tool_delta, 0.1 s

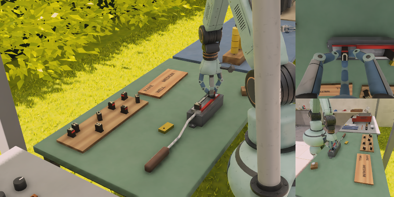R 231 667 1264, 5 100 -3, -90 3 -43, 15, tips 0 -16 146, 14 8 146, -12 7 144. Base. Camera 745, -3 48 88, 100 5 0

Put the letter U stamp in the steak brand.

R500500500500500500487t500499500i500499500m501500500 B500500500
